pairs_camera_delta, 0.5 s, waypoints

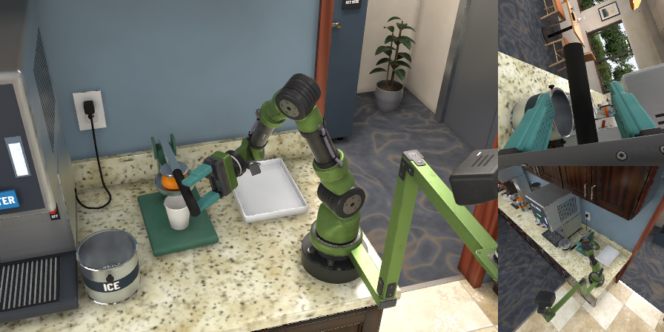R -130 68 1312, -64 51 -57, -20 -83 -53, 66. Camera 1040, 0 -82 -57

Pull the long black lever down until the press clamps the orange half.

position x=+27 y=-21 z=+24 rotation rx=+0.0 ry=-0.1 rz=-0.1
